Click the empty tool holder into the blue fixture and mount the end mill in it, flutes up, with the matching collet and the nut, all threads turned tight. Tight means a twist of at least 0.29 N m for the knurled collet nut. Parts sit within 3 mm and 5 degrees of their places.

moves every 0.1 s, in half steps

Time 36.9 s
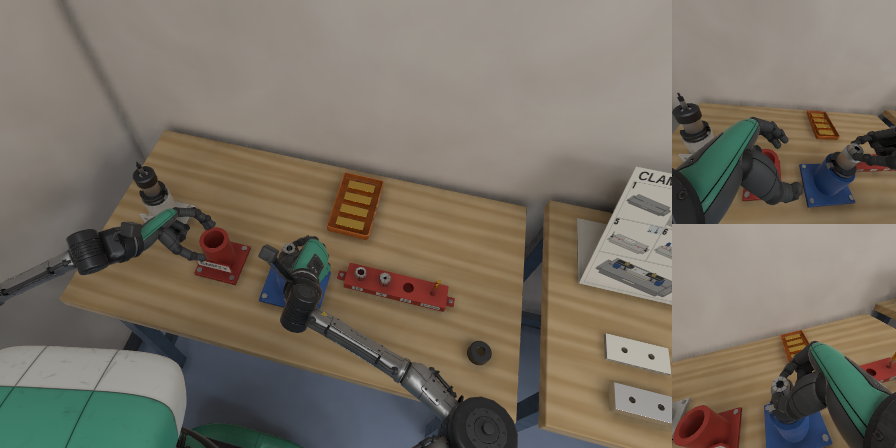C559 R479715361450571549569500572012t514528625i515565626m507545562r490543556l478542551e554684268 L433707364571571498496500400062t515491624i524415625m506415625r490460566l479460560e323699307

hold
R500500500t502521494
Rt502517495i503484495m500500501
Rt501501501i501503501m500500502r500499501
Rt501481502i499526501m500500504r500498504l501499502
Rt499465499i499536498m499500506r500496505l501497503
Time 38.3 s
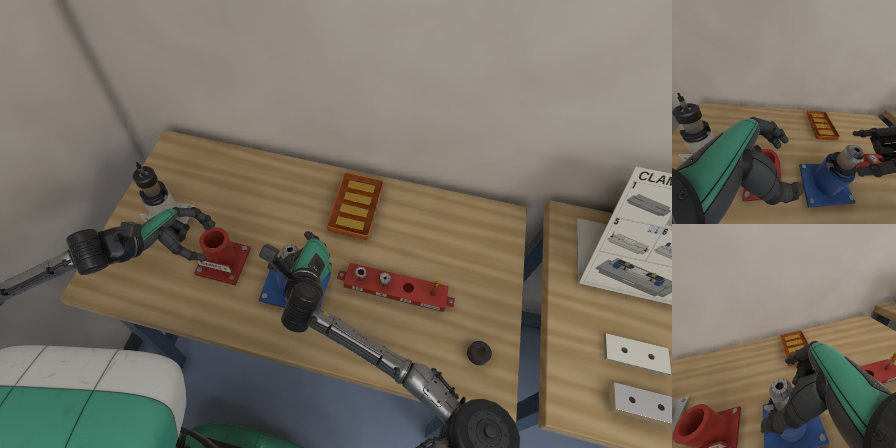C559 R480713360451573548568499573058t515497624i515596626m506543574r490540566l479539559e555682267 L433708364571571498496500400062t515491624i524415625m506415625r490460566l479460560e323699307

R537466476496486476500t500511493i500494499
R543478481495484471500t500512486i500497497
R544494489494484469500t501510485i500494489
R543506494492484468500t501510489i501489482
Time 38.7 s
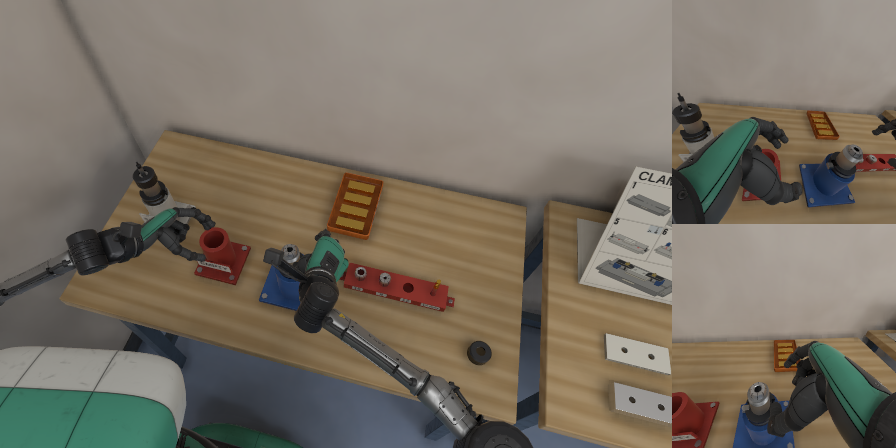C559 R489709356461583540559489580036t516514611i515586622m506543574r490540566l479539560e557678260 L433707364571571498496500400062t515491624i524415625m506415625r490460566l479460560e323699307

R542514498493482467500t501511495i501490485
R542518498495482468500t500507498i501490493
R542518498495484468500i500494499
R542516498495484468500i501495500
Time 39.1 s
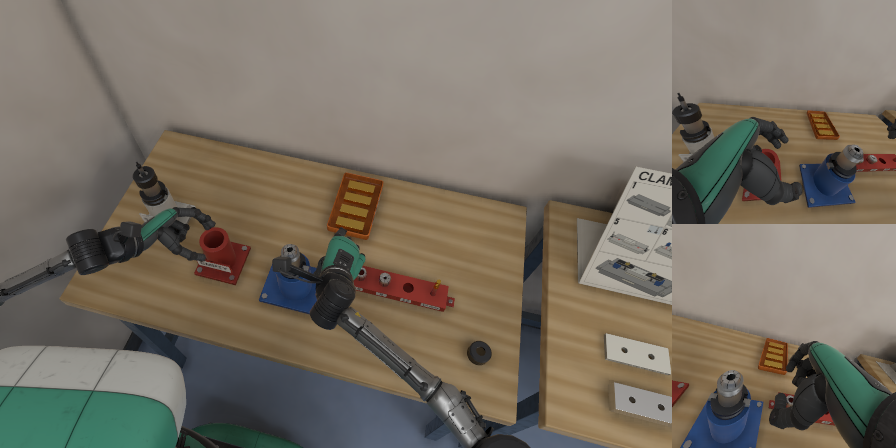C559 R499713355478592532544480588020t516523606i516573608m506543574r490540566l479539560e558677256 L433707364571571498496500400062t515491624i524415625m506415625r490460566l479460560e323699307

R541518500492482468500i500497500
R542520498492482468500
R542520498495484468500t500499500e502492488
R542520498495484468500t501503499i501495498m500500499r500500499l500500499
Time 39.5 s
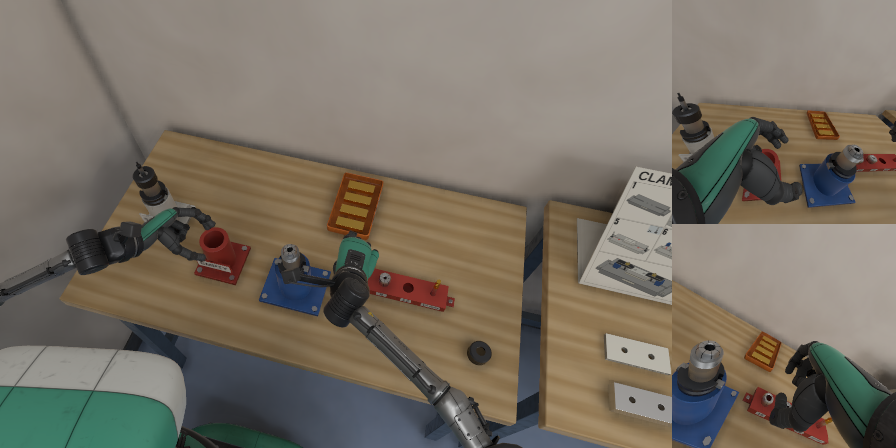C559 R509718354496597525527476593018t516523606i517570608m506543574r490540566l479539560e559677253 L433707364571571498497500400062t515491624i524415625m506415625r490460566l479460560e323699307

R545520498495484468500t501500500i500498499m499500500r500499500
R545522498495484468500t500501500i500501500r500499500l500499500
R545524498495482468500m500500501r500500501l500500501
R548524498493482467500r500501500
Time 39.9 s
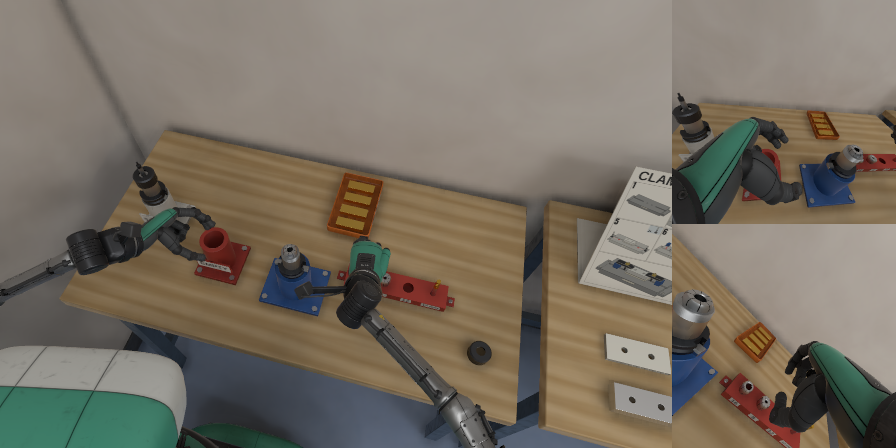C559 R519722354516596522508476597017t517525606i517569607m506543574r490540566l479539560e560677250 L433707364571571498496500400062t515491624i524415625m506415625r490460566l479460560e323699307

R550526499492484468500
R551526500494484469500
R554528500495484468500
R555530498495484468500
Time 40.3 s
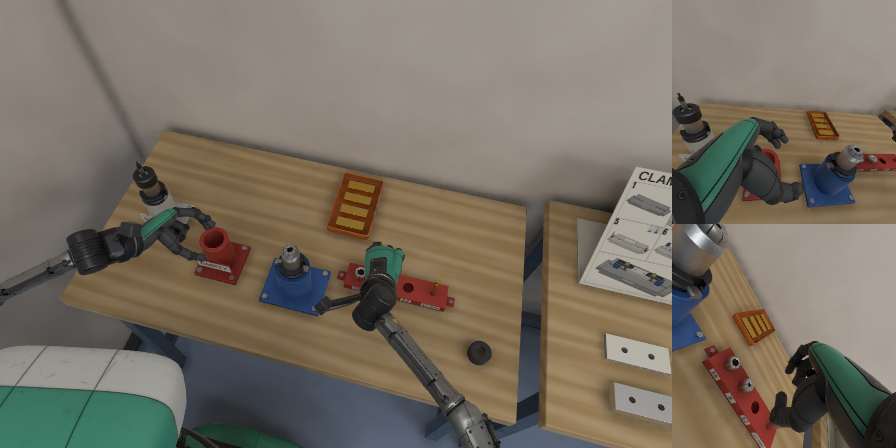C559 R531728354536591521491481598017t517525606i517569607m506543575r490540566l479539560e560678247 L433707364571571498496500400062t515491624i524415625m506415625r490460566l479460560e323699307

R558532498495482468500
R560532499495482468500
R560534499495484468500
R561534500494484469500
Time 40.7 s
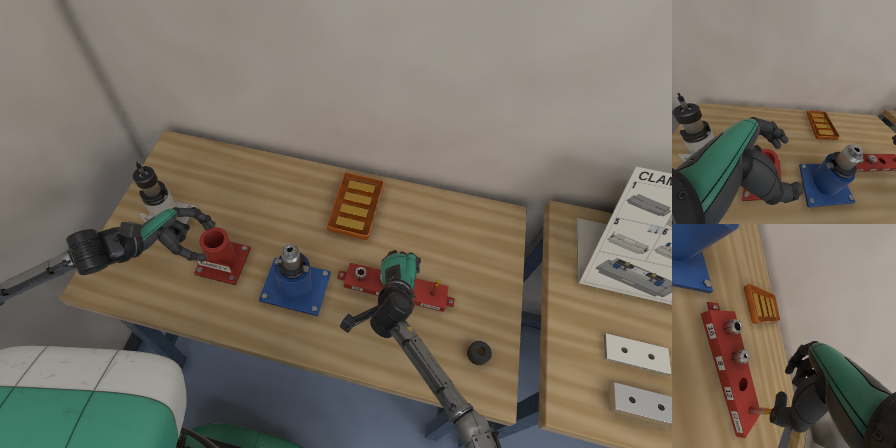C559 R544735354554581523474489596017t517525606i517569607m506543575r490540566l479539560e560679244 L433707364571571498497500400062t515491624i524415625m506415625r490460566l479460560e323699307

R566534501494484469500
R564534503496486473500
R561530508498490480500
R548524510499494489500
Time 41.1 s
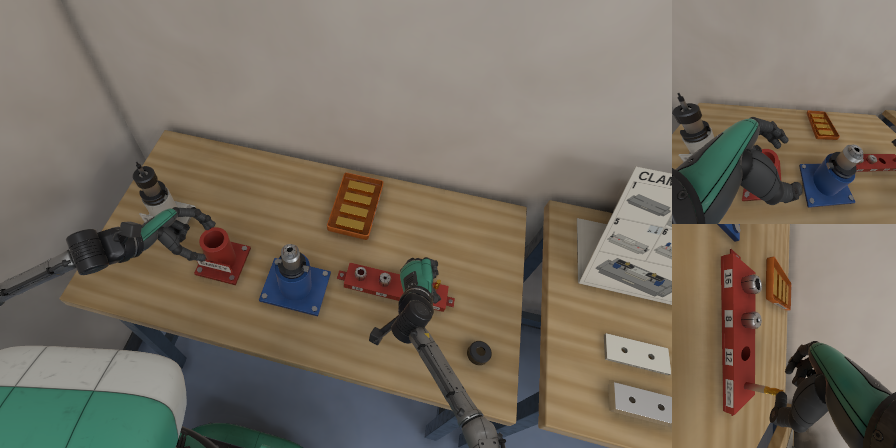C559 R558742355566571527463499593017t517525606i517569607m506543575r490540566l479539560e560681243 L433707364571571498497500400062t515491624i524415625m506415625r490460566l479460560e323699307

R532514511e500496510
R519508508
hold
hold
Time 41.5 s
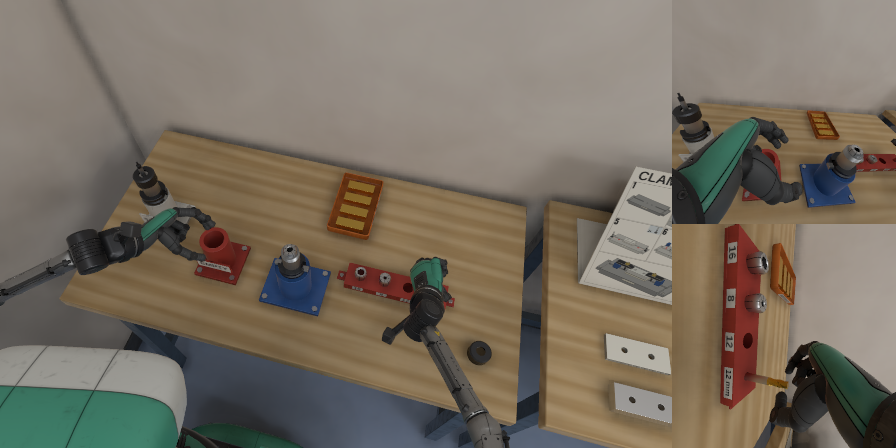C559 R563744357567569527462500593017t517525606i517569607m506543575r490540566l479539560e560680244 L433707364571571498497500400062t515491624i524415625m506415625r490460566l479460560e323700307

R500498500
hold
R500500500
hold
R500502497t501504500i501495500
R499506494
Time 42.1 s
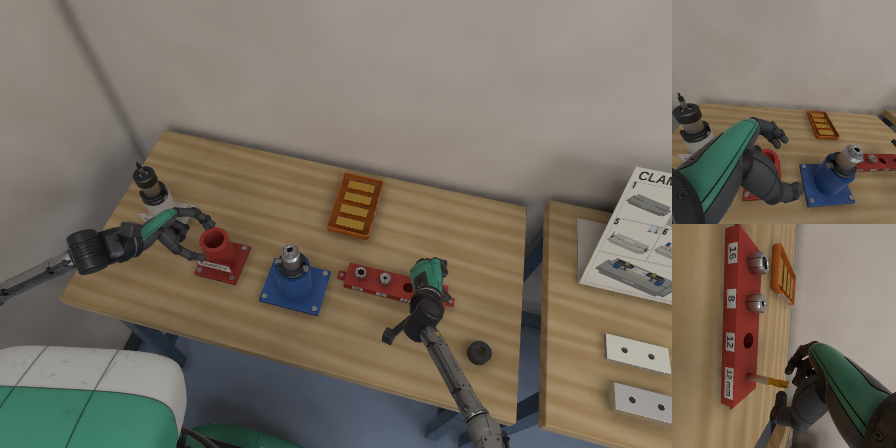C559 R563744356567569527462500593013t517527606i518567607m506543575r490540566l479539560e560680244 L433707364571571498496500400062t515491624i524415625m506415625r490460566l479460560e323700307

R499508494i500495500
Rt500502500i500495500
Rt500502500i500495500
Rt500502500i501495500
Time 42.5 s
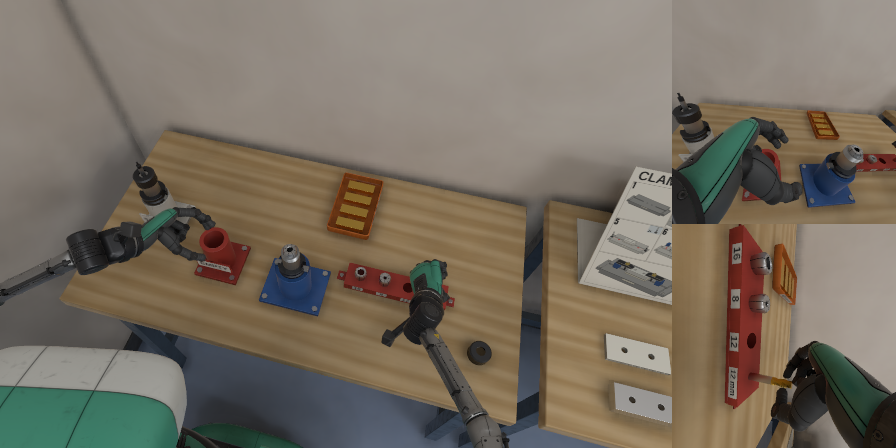C559 R563745356566570527462500593007t518530606i518561608m506543575r490540566l479539560e560680244 L433707364571571498496500400062t515491624i524415625m506415625r490460566l479460560e323700307

Rt500503500i501495500
Rt500503500i501495500
Rt500504500i500495500
Rt500502500i500498500
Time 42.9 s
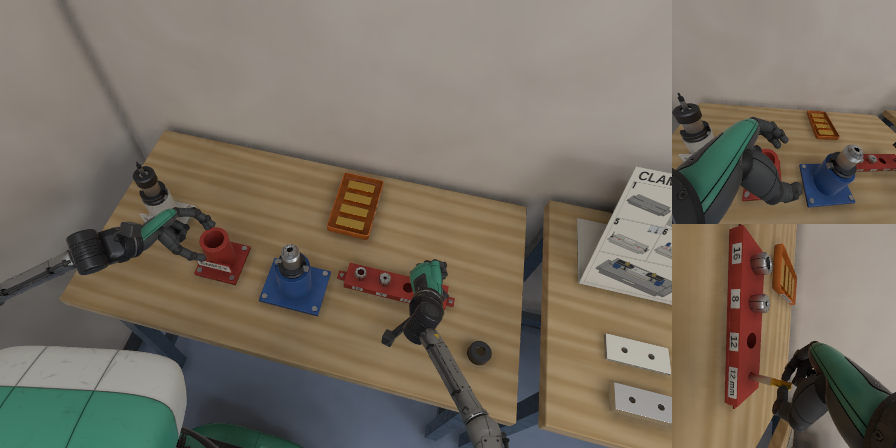C559 R563745356566570527462500593002t517533607i519556608m506543575r490540566l479539560e560680244 L433707364571571498496500400062t515491624i524415625m506415625r490460566l479460560e323700307

Rt500501499i500499499m500500499l500500499
Rt501503498i501496497m500500497r500500497l500500497
Rt501504498i501495497l501500497
Rt500505498i501494497m500500497r500500497
Rt500505498i501493497m500500497r500500497l501501497
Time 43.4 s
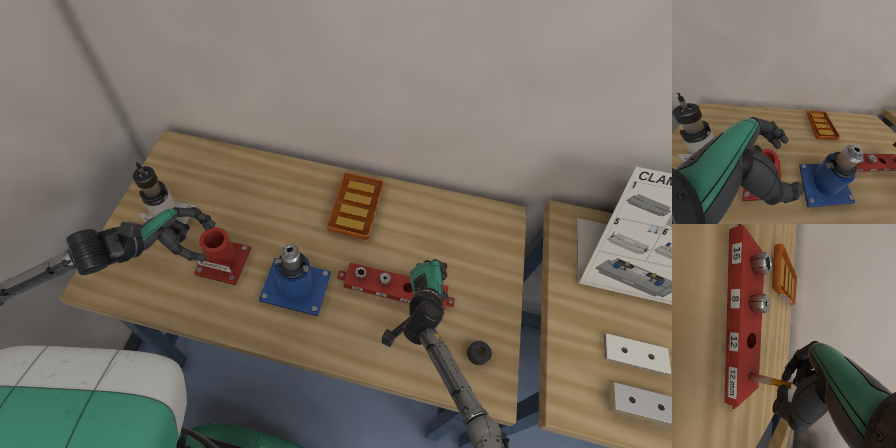C559 R563745356566570527462500593001t518534606i519556608m506543571r490540563l479539557e560680244 L433707364571571498496500400062t515491624i524415625m506415625r490460566l479460560e323700307

Ri501494497m500500497
R500490500t500502499i501496498m500500497r500500497l500500498
R500474500m500500497l500500498
R500456500r500501498l500501499
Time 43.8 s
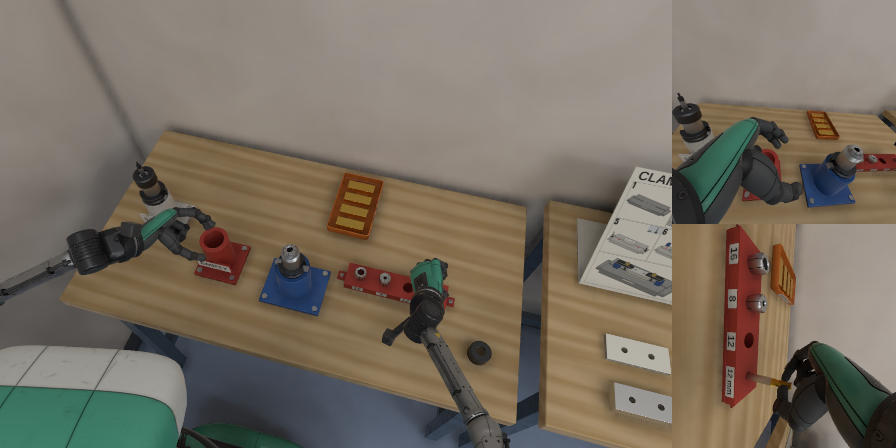C559 R563743356566570527462500593001t518534606i519556608m506544567r490540560l479540554e560680243 L433707364571571498496500400062t515491624i524415625m506415625r490460566l479460560e323700307

R498446499
R486438499500496500500t500503499
R465430502500490500500t500504498i501495497m500501499r499501499l500500499
R449424503500484500500m500501498
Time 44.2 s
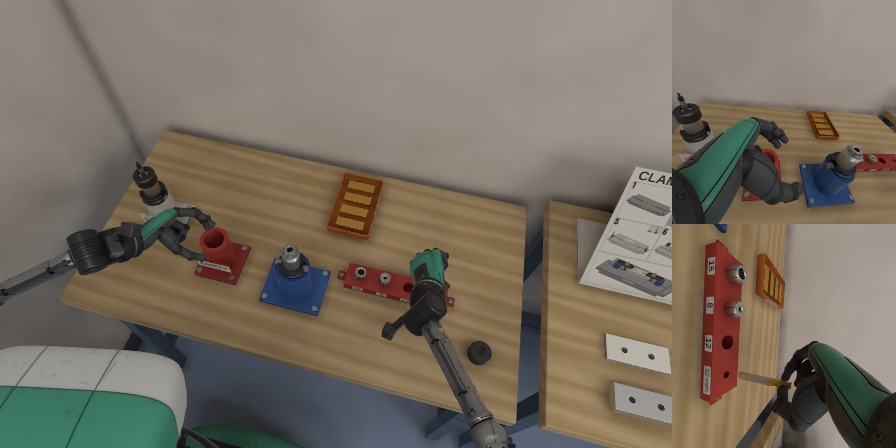C559 R560730356565570530459500591001t518534607i519556608m506544566r490541559l479541553e560678241 L433707364571571498496500400062t515491624i524415625m506415625r490460566l479460560e323700307

R438420504500482500500t500505497i501494496m500501498r500501498l500501498
R435418504500482500500t500506497i501493496m500500498r500501498
R435418504500480500500m500500498
R435420504500480500500
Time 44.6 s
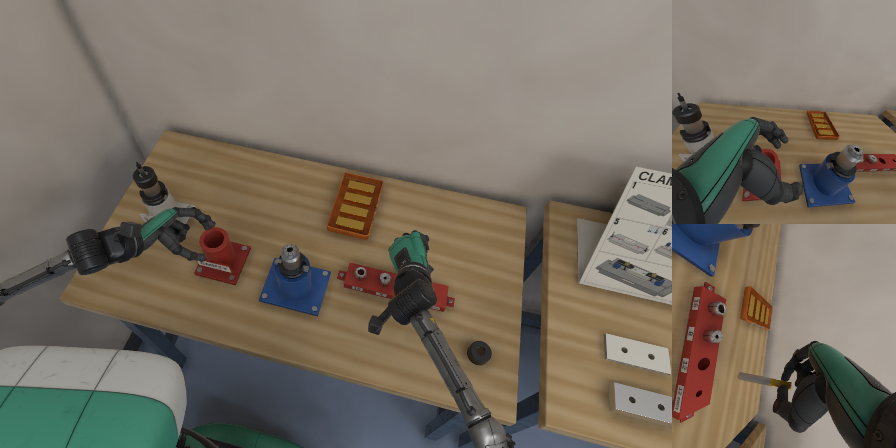C559 R546713357561569539447500585001t518534606i519556608m506545563r490543556l478542551e560675240 L433707364571571498496500400062t515491624i524415625m506415625r490460566l479460560e323700307

R432422505500480500500
R427428505500480500500
R419438505500480500500e499478527
R413450507500480500500e494472539
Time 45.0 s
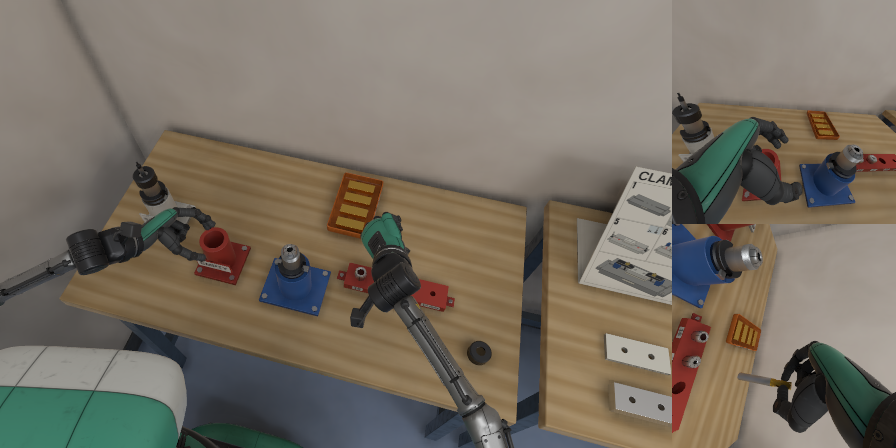C559 R530698359554569547435500576001t518534606i519556608m506545563r490543556l478542551e560672245 L433707364571571498497500400062t515491624i524415625m506415625r490460566l479460560e323699307

R404466508499480502500
R400482507499480502500
R398492508500482500500
R397498510500482500500
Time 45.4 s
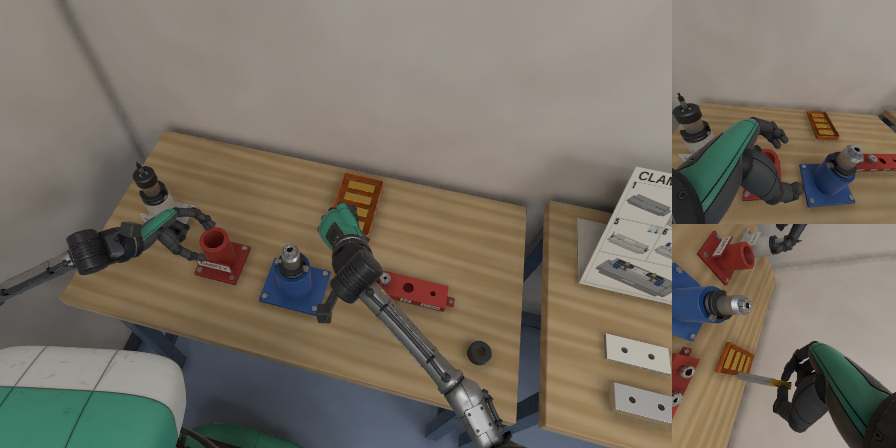C559 R509693361547570554425500566001t518534606i519556608m506545563r490543556l478542551e558668255 L433707364571571498497500400062t515491624i524415625m506415625r490460566l479460560e323699307

R397500510500482500500
R400500510500484500500e480486561
R404500508502484501500e476482555
R419500505502486501500
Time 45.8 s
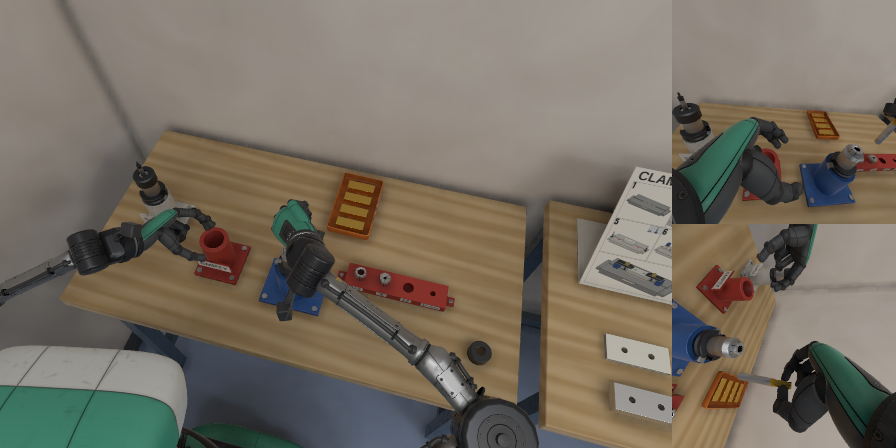C559 R487694363540570559417500556001t518534606i519556608m506545563r490543556l478542551e553665269 L433708364571571498497500400062t515491624i524415625m506415625r490460566l479460560e323700307

R443498503500490500500
R466504501499494502500
R484500500
hold
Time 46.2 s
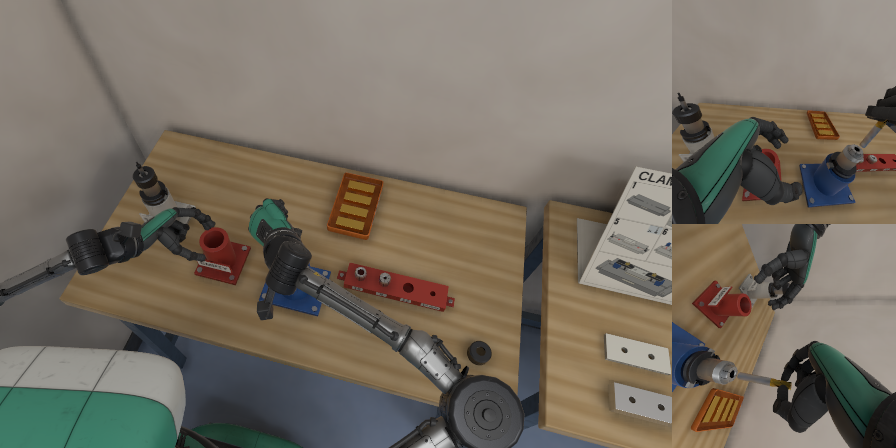C559 R479694364537570561415500552001t518534606i519556608m506545563r490543556l478542551e550664274 L433708364571571498496500400062t515491624i524415625m506415625r490460566l479460560e323699307

hold
hold
hold
R500502500
R501506498504500501500
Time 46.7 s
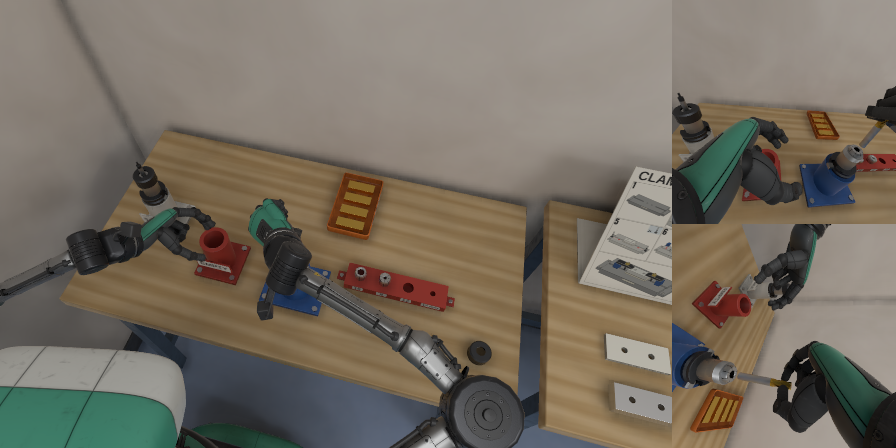C559 R479694364537570562414500552001t518534606i519556608m506545563r490543556l478542551e551664274 L433707364571571498496500400062t515491624i524415625m506415625r490460566l479460560e323699307

R502510497507500501500
R501510496507500501500
R500510497
R501510498503500500500
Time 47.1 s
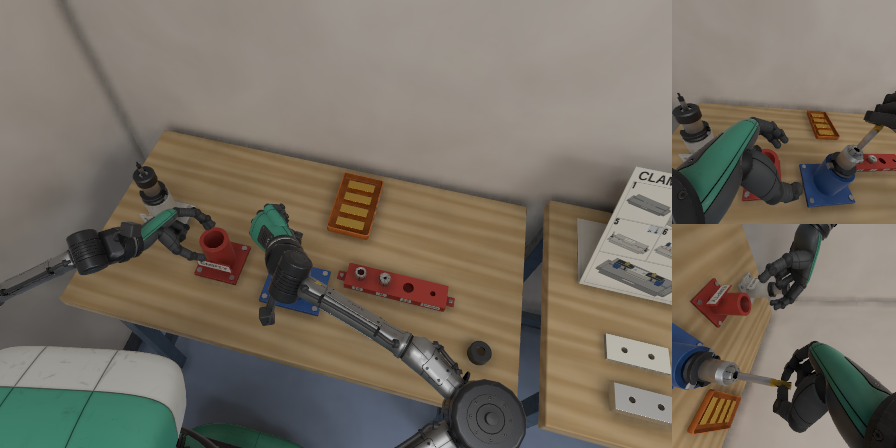C559 R479696363536567565414497552001t518534606i519556608m506545563r490543556l478542551e552666273 L433707364571571498496500400062t515491624i524415625m506415625r490460566l479460560e323699307

R503510500
R500508500
R500506500
R498506499
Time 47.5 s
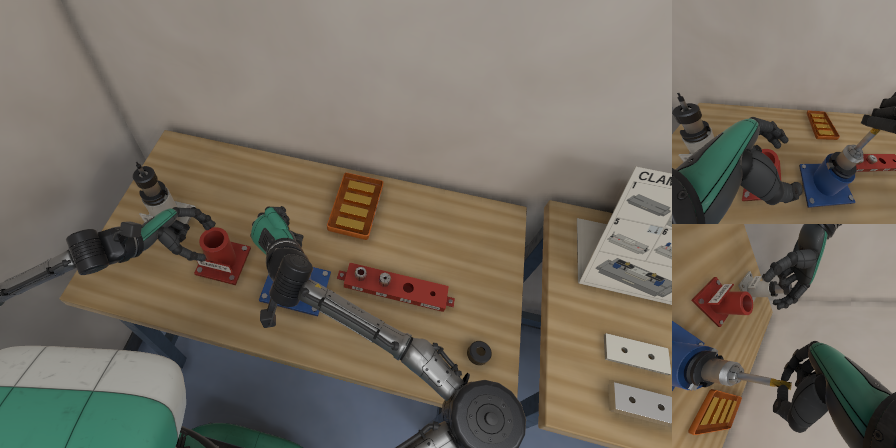C559 R479698363537566565414496552001t518534606i519556608m506545563r490543556l478542551e552667272 L433707364571571498497500400062t515491624i524415625m506415625r490460566l479460560e323699307

R498508499
R500510500
R501510498
R501510498
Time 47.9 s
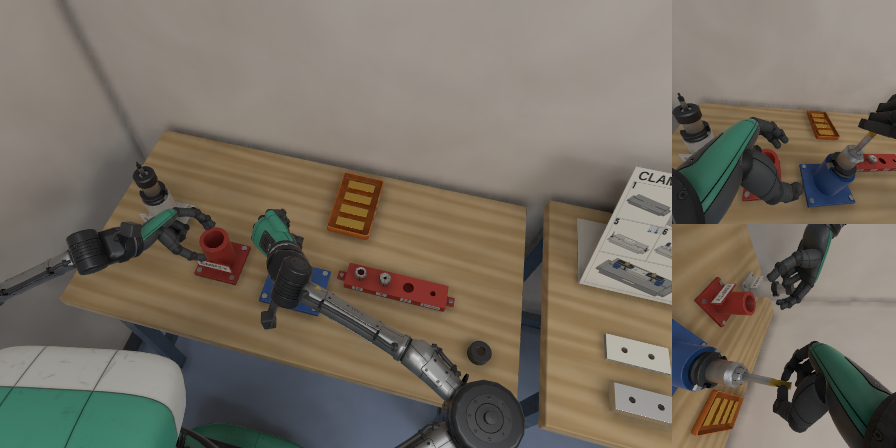C559 R479700363537567565414497552001t518534606i519556608m506545563r490543556l478542551e552668272 L433707364571571498497500400062t515491624i524415625m506415625r490460566l479460560e323699307

R500510500
R500510500
R500510500
R500512497
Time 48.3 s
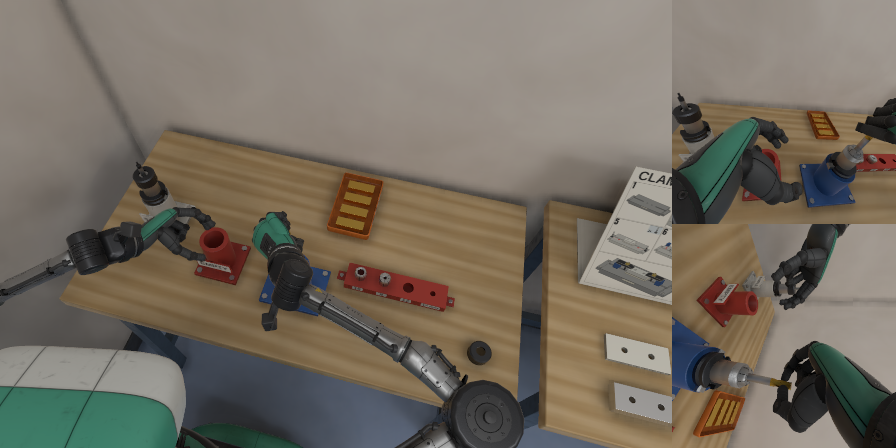C559 R479702363536566565414496552001t518534606i519556608m506545563r490543556l478542551e552669272 L433707364571571498497500400062t515491624i524415625m506415625r490460566l479460560e323699307

R500512497
R500510500
R500510500
R500510500
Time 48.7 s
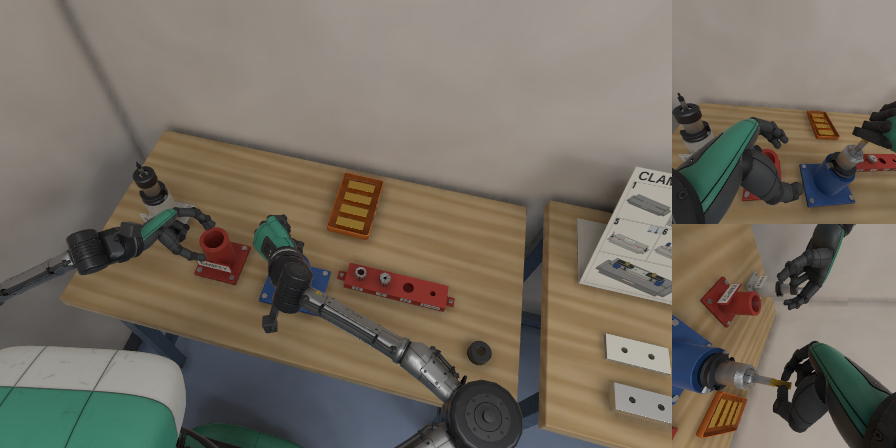C559 R479705363537566565414496552001t518534606i519556608m506545563r490543556l478542551e552670272 L433707364571571498496500400062t515491624i524415625m506415625r490460566l479460560e323699307

R501512498
R501510498
R500510500
R500510500
